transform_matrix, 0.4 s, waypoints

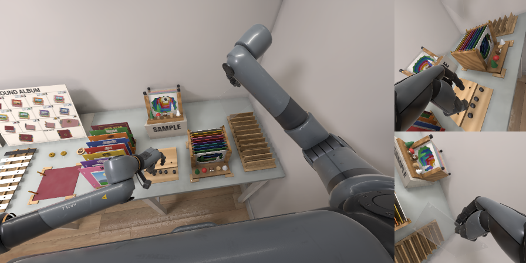R 617 -242 369, 0 -39 -92, 92 35 -14, 0, tips 16 41 123, 24 55 125, 6 55 124, -14 42 56. L 406 122 138, 0 -1 -100, -82 57 0, 12, tips 17 -26 123, 25 -67 124, 6 -43 74, -13 -40 66. Base. Head -8 55. Camera 122 -10 776, 57 -8 -82, -14 -99 0
right matrix: -0.381 0.924 0.005 0.617 0.850 0.353 -0.390 -0.242 -0.363 -0.145 -0.921 0.369; gripper: 0.000; thumb: 0.016 0.041 0.123; index: 0.024 0.055 0.125; middle: 0.006 0.055 0.124; ring: -0.014 0.042 0.056
left matrix: -0.567 -0.823 -0.001 0.406 -0.823 0.567 -0.008 0.122 0.007 -0.003 -1.000 0.138; gripper: 0.012; thumb: 0.017 -0.026 0.123; index: 0.025 -0.067 0.124; middle: 0.006 -0.043 0.074; ring: -0.013 -0.040 0.066
base: 0.000 0.000 0.000
head: -0.138 0.960

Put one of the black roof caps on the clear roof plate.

right matrix: -0.711 0.703 -0.009 0.598 0.607 0.608 -0.512 -0.258 -0.355 -0.370 -0.859 0.310; thumb: 0.023 0.078 0.102; index: 0.022 0.034 0.115; middle: 0.006 0.036 0.113; ring: -0.013 0.043 0.056
left gripper: 0.013; middle: 0.006 -0.043 0.075
